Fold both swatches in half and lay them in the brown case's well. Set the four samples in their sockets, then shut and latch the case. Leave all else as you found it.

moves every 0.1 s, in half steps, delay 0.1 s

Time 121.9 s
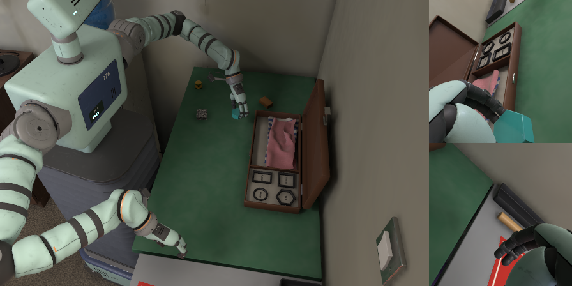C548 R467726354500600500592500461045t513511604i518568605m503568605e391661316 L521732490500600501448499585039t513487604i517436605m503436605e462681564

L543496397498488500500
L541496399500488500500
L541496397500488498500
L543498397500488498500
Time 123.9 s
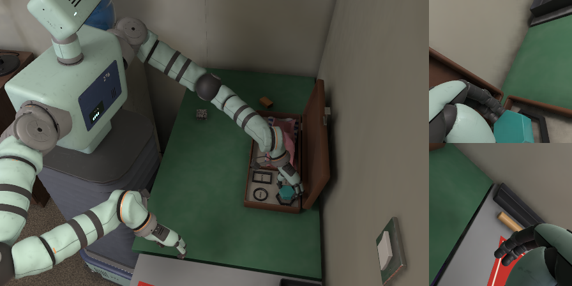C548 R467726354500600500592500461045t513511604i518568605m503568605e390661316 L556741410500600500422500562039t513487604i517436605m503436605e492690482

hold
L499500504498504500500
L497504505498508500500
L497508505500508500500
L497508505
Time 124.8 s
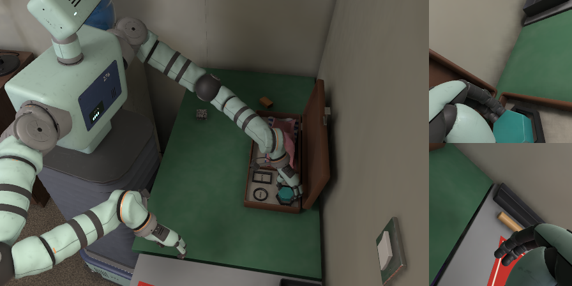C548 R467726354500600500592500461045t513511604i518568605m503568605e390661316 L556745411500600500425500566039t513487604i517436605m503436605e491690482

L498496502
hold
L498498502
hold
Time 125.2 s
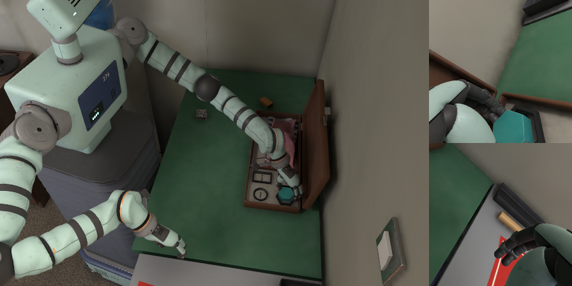C548 R467726354500600500592500461045t513511604i518568605m503568605e390661316 L556745411500600500425500566039t513487604i517435605m503435605e491690482

hold
hold
hold
L497502505
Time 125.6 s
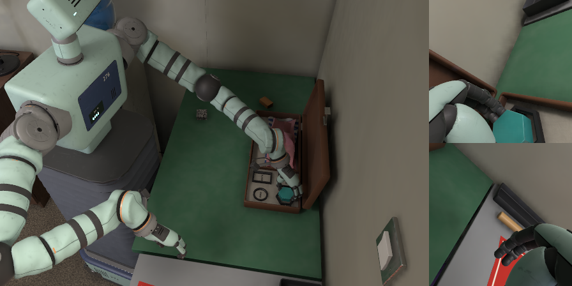C548 R467726354500600500592500461045t513511604i518568605m503568605e390661316 L556745411500600500425500566039t513487604i517435605m503435605e491690482

L497506505
L497510505t500484498i501511499m500508498
L498496502
hold
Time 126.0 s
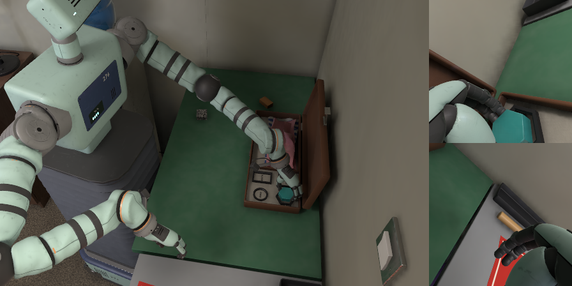C548 R466726354500600500592500461045t513511604i518568605m503568605e390661316 L556745411500600500425500566039t512486604i518435605m503435605e491690482

hold
hold
L497498505
hold
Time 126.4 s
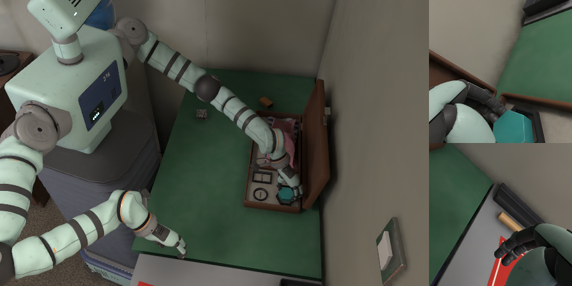C548 R467726354500600500592500461045t513511604i518568605m503568605e390661316 L556745410500600500425500566039t512487605i518436606m503436605e491690482

hold
L497500505
L497500505498498500500
L497504505
L497510505
L497512505
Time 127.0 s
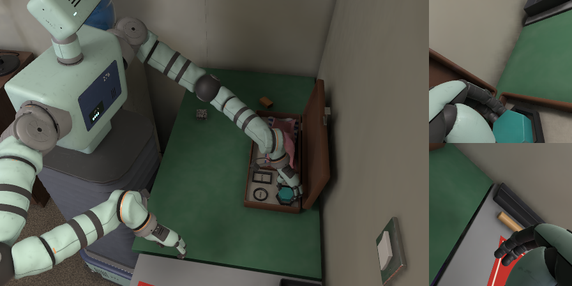C548 R467726354500600500592500461045t513511604i518568605m503568605e390661316 L556745411500600499424500565039t512487605i518436606m503435605e491690482

L498496502
L497496505
hold
hold
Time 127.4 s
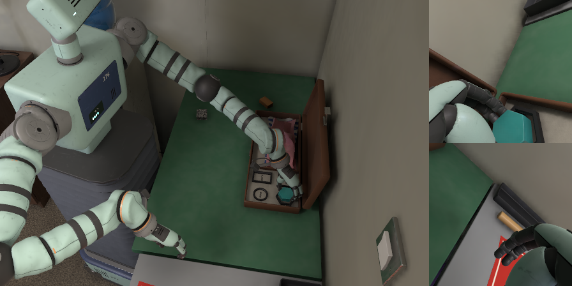C548 R467726354500600500592500461045t513511604i518568605m503568605e390661316 L556745411500600499424500565039t512487605i518436606m503435605e491691482

Lt502483497i499511498
hold
hold
L497502505
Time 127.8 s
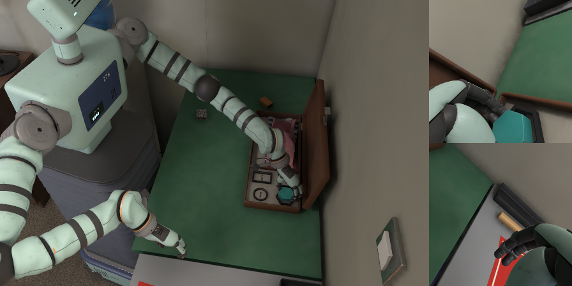C548 R467726354500600500592500461045t513511604i518568605m503568605e390661316 L556745411500600499424500565039t512487605i518436606m503435605e491691482

L497506505500500498500
L495510505
L495510505
L498496502
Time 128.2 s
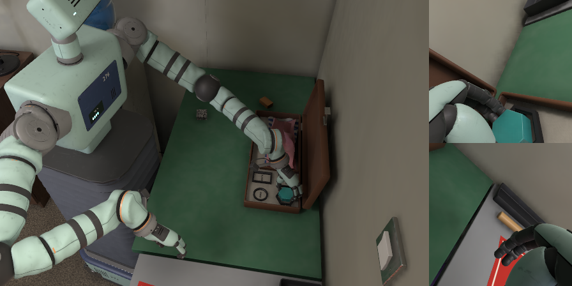C548 R466726354500600500592500461045t513511604i518568605m503568605e390661316 L556745411501600499424501565039t512486605i518435606m503435605e491691482

hold
hold
hold
L497498505
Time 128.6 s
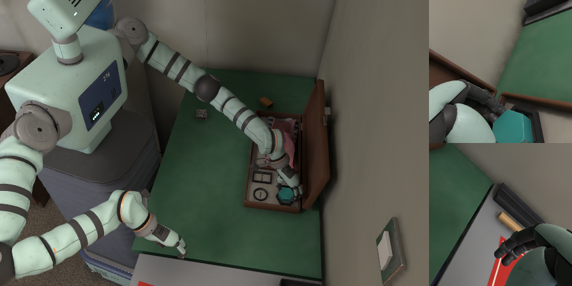C548 R467726354500600500592500461045t513511604i518568605m503568605e390661316 L556745411501600500424501565039t513487605i518435606m503435605e491691482

hold
L496498503500498502500
L496498501500494502500
L496500499500494502500
L496504499
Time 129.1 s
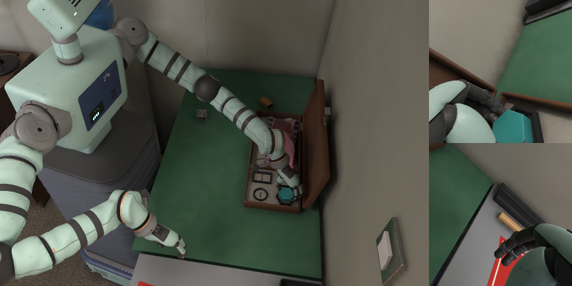C548 R467726354500600500592500461045t513511604i518568605m503568605e390661316 L556745410500600500422500563039t513487605i518435606m503435605e491691481

L496508501
hold
L499496504
hold
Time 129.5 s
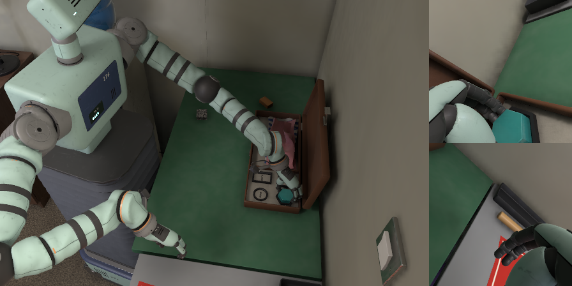C548 R467726354500600500592500461045t513511604i518568605m503568605e390661316 L555746410499600500422499563039t513486605i518435606m503435605e491690480

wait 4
Lt500486497i500510498m501507498
Lt500494499i500504499m500503499
Lt500501500i500499500m500499500
Lt500501500i500499500
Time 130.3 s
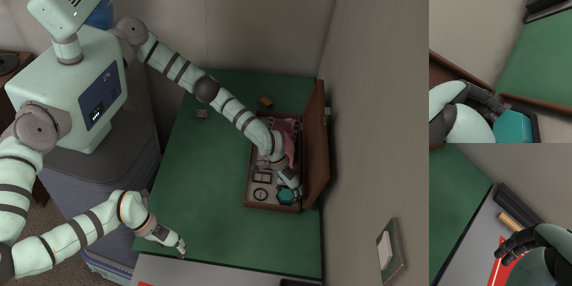C548 R467726354500600500592500461045t513511604i518568605m503568605e390661316 L556746410499600500422499563040t513487604i518435605m503435605e491690480

Lt500502500i500498500m500498500
L497494505t500502500i500498500m500498500
L497476505t500504500i500496500m500496500
L495454507500502498500t500509500i500490500m500491500
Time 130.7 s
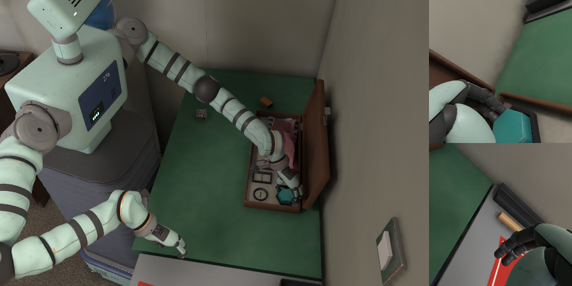C548 R467726354500600500592500461045t513511604i518568605m503568605e390661316 L555745410499600500422499563045t513489604i518432605m503432605e491690482

L483436521500508500500
L472432539500516500500i500495500
L458454562500520500500
L445482581500520502500
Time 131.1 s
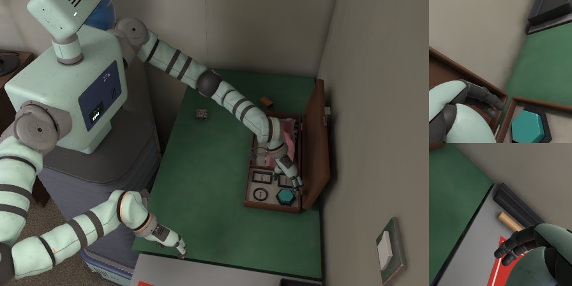C548 R467726354500600500592500461045t513511604i518568605m503568605e390661316 L551732416500600500428500569061t513497604i518423606m503424605e492693496

L440496586498520502500
L438498588498518502500
L438498588500518502500
L440498586500520502500
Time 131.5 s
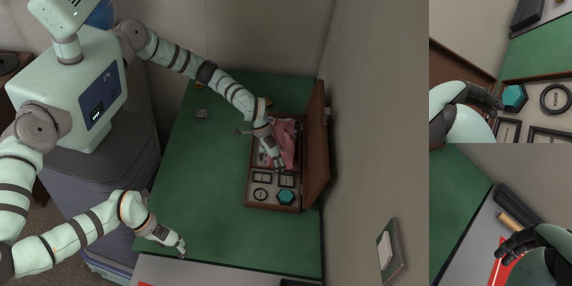C548 R467726354500600500592500461045t513511604i518568605m503568605e390661316 L539731435501600499438501578062t513498604i518423606m503423605e487697520

L440500586500520502500
L440500586500518502500
L440498586500518502500
L440498586500520502500
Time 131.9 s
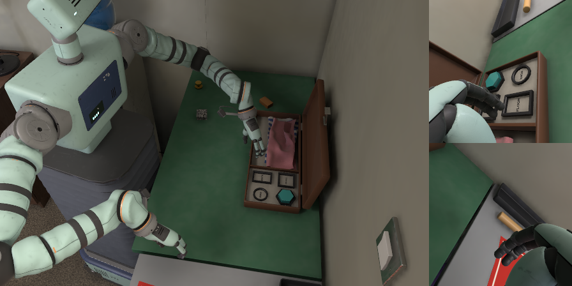C548 R467726354500600500592500461045t513511604i518568605m503568605e390661316 L526731453501600499450501586062t513498604i518423606m503423605e478695541

L440500586500520502500
L440500586500518502500
L440498586500518502500
L440498586500520502500
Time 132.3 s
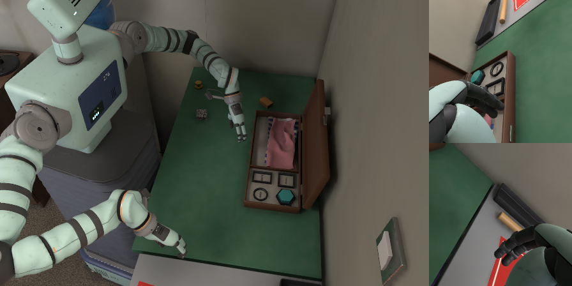C548 R467726354500600500592500461045t513511604i518568605m503568605e390661316 L513732472501600499463501593062t513498604i518423606m503423605e466687559

L440502586500518502500e434448564
L440504586500518502500e431448557
L443510581500518500500
L448516574500518500500
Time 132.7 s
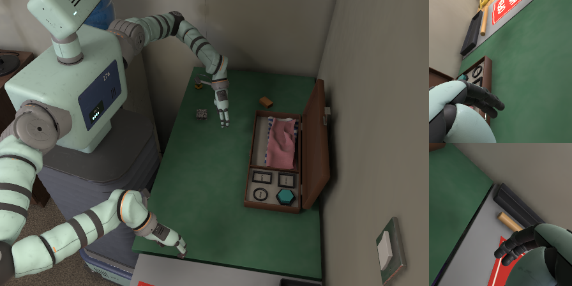C548 R467726354500600500592500461045t513511604i518568605m503568605e391661316 L500732491500600499476501597062t513498604i518423606m503423605e451675572

L451524570500516502500
L455528567502514502500
L454530563502514500500
L456532561500516500500
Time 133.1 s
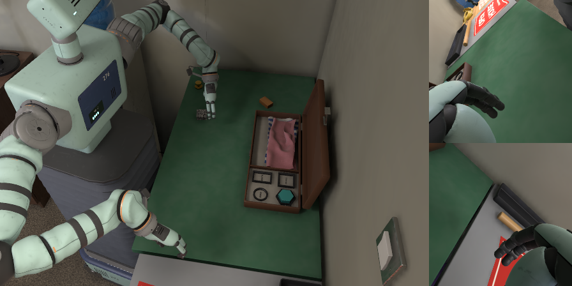C548 R467726354500600500592500461045t513511604i518568605m503568605e391661316 L489738506500600500488501599062t513498604i518423606m503423605e437671577

L464528551500512500500
L476518535502508500500
L487508519
hold
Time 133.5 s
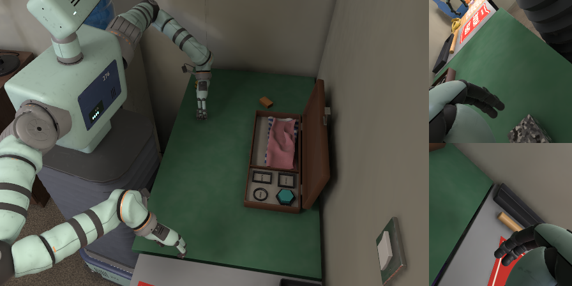C548 R467726354500600500592500461045t513511604i518568605m503568605e391661316 L483744516501600499497501600062t513498604i518423606m503423605e430671578

hold
hold
hold
hold
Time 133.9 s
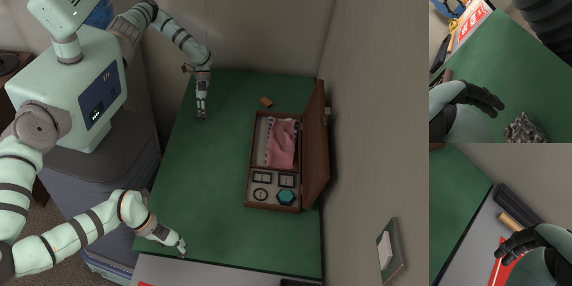C548 R467726354500600500592500461045t513511604i518568605m503568605e391661316 L482744516500600500497500600062t513498604i518423606m503423605e430671578

L498512498500502500500t500495500i500504500m500505500
L499528496500504500500
L500530498500504500500t500495500i500504500m500505500
L500526498500504500500t500495500i500504500m500505500
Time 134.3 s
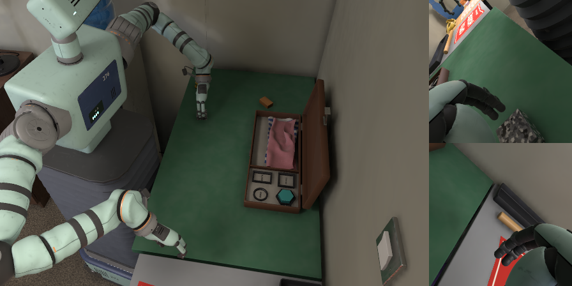C548 R467726354500600500592500461045t513511604i518568605m503568605e391661316 L482749516500600500499500600054t513494604i518427606m503428605e431675577

L500514498t500495500i500504500m500505500
L498502500t500495500i500504500m500505500
L498498500500500500500t500496500i500505500m500505500
Lt500496500m500505500
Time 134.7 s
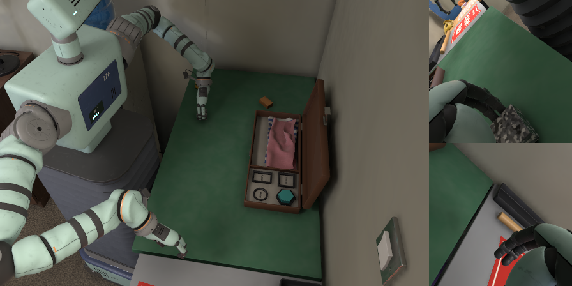C548 R467726354500600500592500461045t513511604i518568605m503568605e391661316 L483752515500600500500500600042t513488604i518433606m503434606e432677577

Lt499500500i500505500m500500499
Lt500501500i500505500m500499500
Lt500499500i500501500m500501500
L498494500t501492499i500503499m500504499
L498478498500498500500t501485498i499507499m500506499
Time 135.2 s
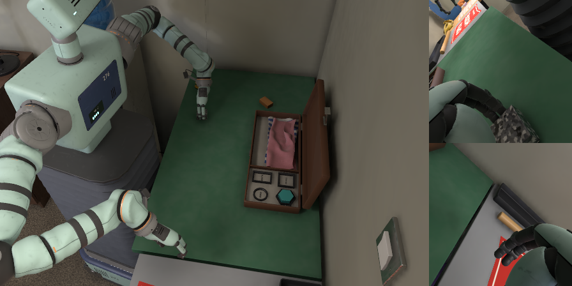C548 R467726354500600500592500461045t513511604i518568605m503568605e391661316 L483752515500600500500500600042t513489605i518435606m503434605e432677577

L501456496500494500500t501482497i499510498m500506498e499476506
L506432491500484500500
L515416479500474500500t501483497i500511498m500507499
L531428460500468500500
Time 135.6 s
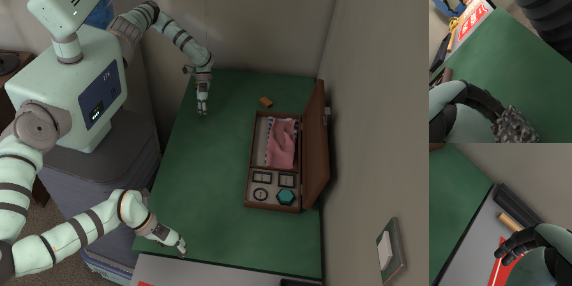C548 R467726354500600500592500461045t513511604i518568605m503568605e391661316 L484740514500600500491500600039t513487604i517436605m503435605e432668579

L547452443500466500500
L558476429498466500500
L564492424498468500500e576538472
L565496421500470498500e569568463
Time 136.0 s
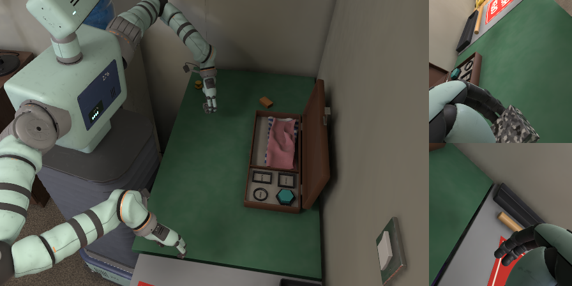C548 R467726354500600500592500461045t513511604i518568605m503568605e391661316 L495732500499600500466499594039t513487604i518436605m503436605e447668575

L565496421500468498500e567578454
L565496421500468498500e565582444
L567496417500468498500
L567496417500468498500
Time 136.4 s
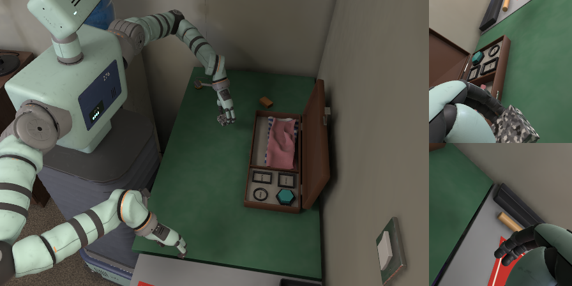C548 R467726354500600500592500461045t513511604i518568605m503568605e391661316 L510732483499600500444499583039t513487604i518436605m503436605e462685563

L565496419500468498500
L565496419500470498500
L565496419500470498500
L565498419500468498500
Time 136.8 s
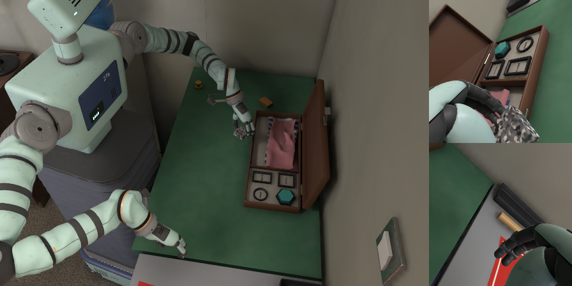C548 R467726354500600500592500461045t513511604i518568605m503568605e391661316 L525732466499600500426499567039t513487604i518436605m503436605e476695544

L565498417500468498500
L565496417500470498500
L565496419500470498500
L563500420502468498500
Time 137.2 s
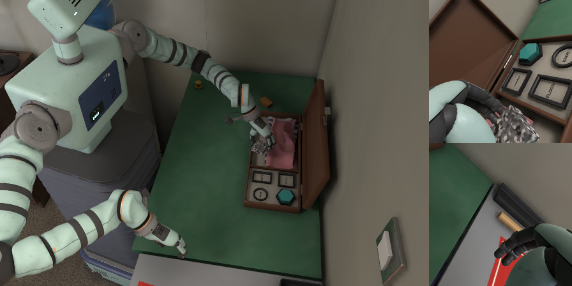C548 R467726354500600500592500461045t513511604i518568605m503568605e390661316 L541732448499600499412500547039t513487604i518436605m503436605e486699521

L561506422502468498500
L553520432500470498500
L543532444500474498500
L530534460502480498500
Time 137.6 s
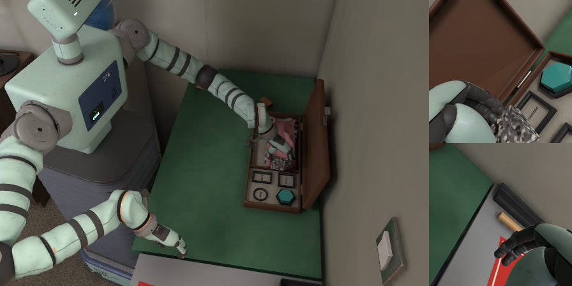C548 R467726354500600500592500461045t513511604i518568605m503568605e390661316 L554736432499600499403499525039t513487604i518436605m503436605e490697498

L516530475502486498500t500483497m501507498
L506516489
hold
hold
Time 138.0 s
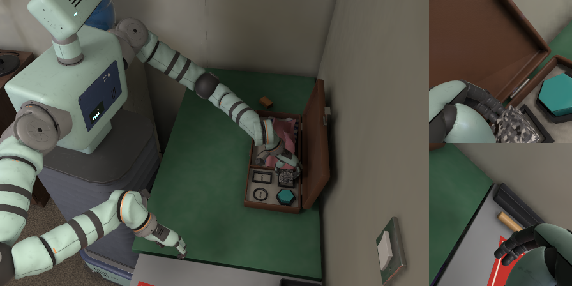C548 R467726354500600500592500461045t513511604i518568605m503568605e390661316 L558741427500600500401500516039t513487604i518436605m504436605e490696492

L498498500
L500502500
L500504502500498500500
L501506504
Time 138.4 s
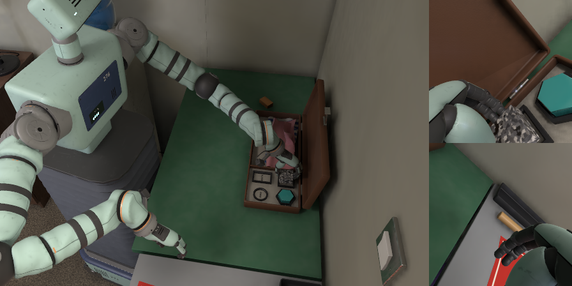C548 R467726354500600500592500461045t513511604i518568605m503568605e390661316 L558742427500600500401500516039t513487604i518436605m504436605e490696491

L503508504
L501506504
L498506502
L498508502
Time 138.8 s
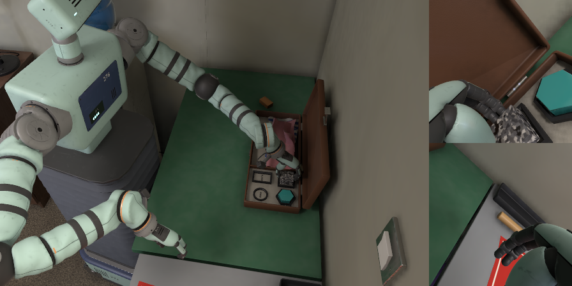C548 R467726354500600500592500461045t513511604i518568605m503568605e390661316 L558744427500600500401500516039t513487604i518436605m504436605e490696491

L498508502
L498506502
hold
hold
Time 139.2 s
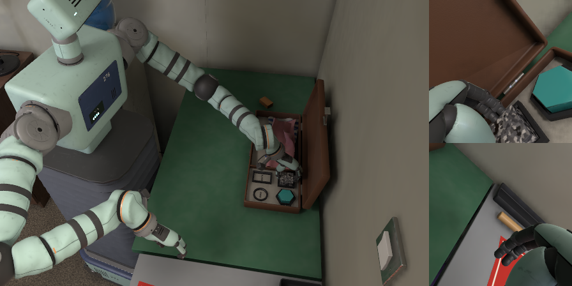C548 R467726354500600500592500461045t513511604i518568605m503568605e390661316 L559746427500600500401500515039t513487604i518436605m504436605e489696490

hold
hold
L498496502
hold
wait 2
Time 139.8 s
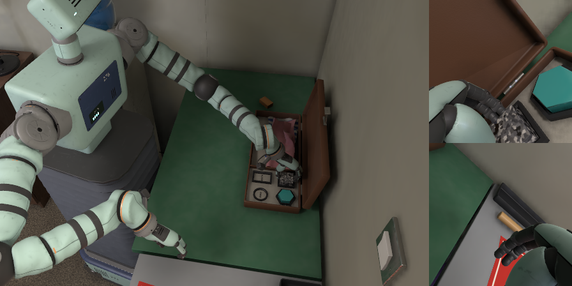C548 R467726354500600500592500461045t513511604i518568605m503568605e390661316 L559746427500600500401500516039t513487604i518436605m504436605e489696490

L498500502t501489499i500506499m500504499
Lt500498500i500501500m500501500
L496500503t500501500i500499500m500499500
Lt500501500i500498500m500498500
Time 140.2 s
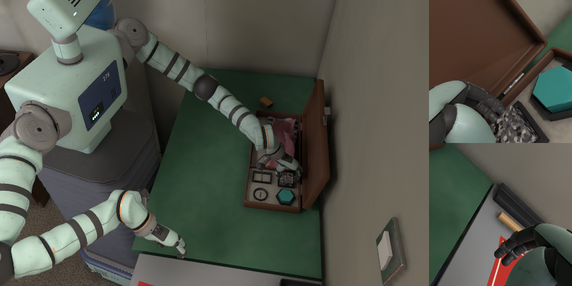C548 R467726354500600500592500461045t513511604i518568605m503568605e390661316 L558746427500600500401500516041t513489605i518435605m504435605e489696490

Lt500502500i500498500m500498500
L498496502t500502500i500497500m500497500
L497478505500502500500t500505500i500494500m500493500
L495456507500506500500t500503500m500493500
L489438518500518500500m500496500
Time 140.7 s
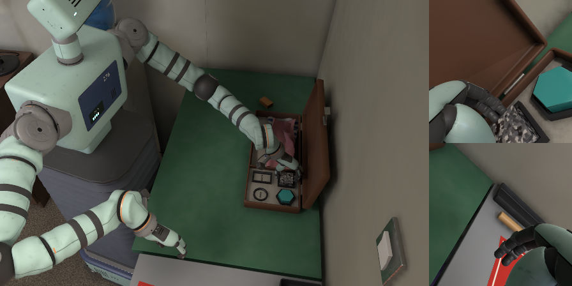C548 R467726354500600500592500461045t513511604i518568605m503568605e390661316 L558743427500600500401500517049t513492605i518430605m504430605e490696492

L481434532500530500500m500499500
L471454552500536500500m500501500
L460476570500536500500
L453490579500536502500
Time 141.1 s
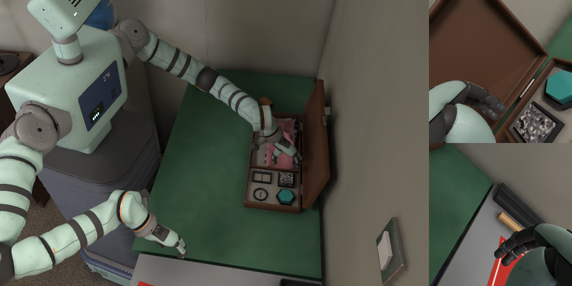C548 R467726354500600500592500461045t513511604i518568605m503568605e390661316 L553732436501600500408501538052t512493605i518428605m504428605e489697510

L452498582500538502500
L452498582498538502500
L450498582500538502500
L450498582500538502500
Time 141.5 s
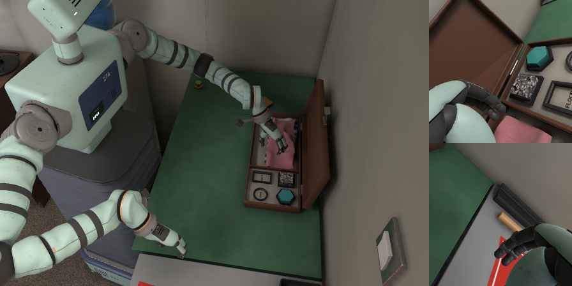C548 R467726354500600500592500461045t513511604i518568605m503568605e390661316 L543732453501600500422501563052t512493605i518428605m504428605e483696532

L452500582500536502500
L452498582500536502500
L451498580500538502500
L452498582500538502500
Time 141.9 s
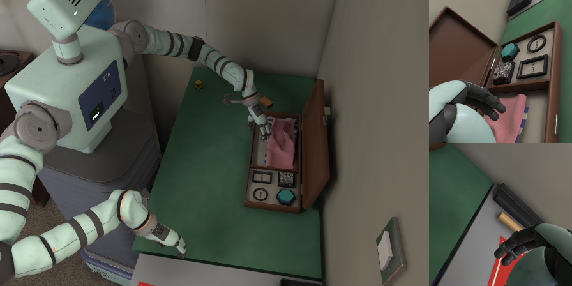C548 R467726354500600500592500461045t513511604i518568605m503568605e390661316 L532732471501600500443500582052t512493605i518428605m504428605e474690551

L450498582500538502500
L450498582500538502500
L452498582500536502500
L451500580500536502500
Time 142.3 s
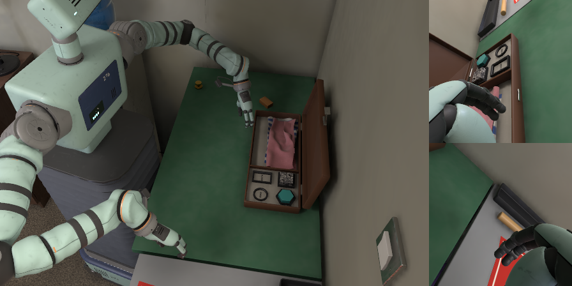C548 R467726354500600500592500461045t513511604i518568605m503568605e390661316 L522732489501600500469500595052t512493605i518428605m504428605e463681564

L451500580500538502500
L452498582500538502500
L452498582500536502500e458478526
L452498582500536500500e456480524
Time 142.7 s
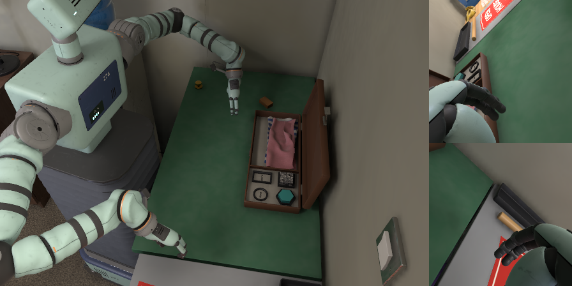C548 R467726354500600500592500461045t513511604i518568605m503568605e391661316 L511732507500600500497500600052t512493605i518428605m504428605e453674572

L450498582500538500500e461476521
L449500580502538502500e468480516
L451500580502536502500e470482513
L452502582500536502500e468478514
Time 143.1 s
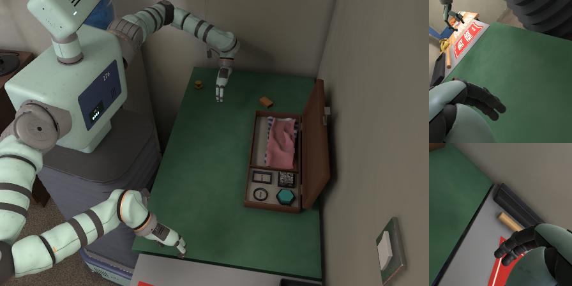C548 R467726354500600500592500461045t513511604i518568605m503568605e391661316 L501732524501600500525500597052t512493605i518428605m504428605e444670576

L451506580500536502500
L453512577502536502500
L454516575502536502500
L454520575502536500500
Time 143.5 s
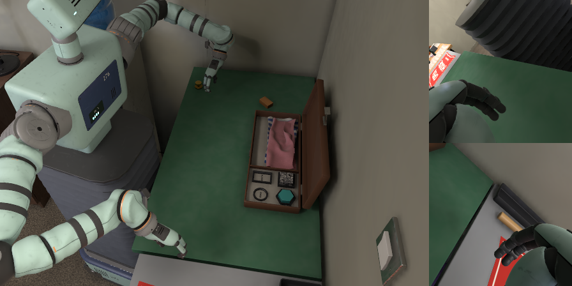C548 R467726354500600500592500461045t513511604i518568605m503568605e391661316 L490734541500600499550500586052t512493605i518428605m504428605e438667578

L454524573502536500500
L454524573502534502500
L458524570502534502500
L465520555502528500500
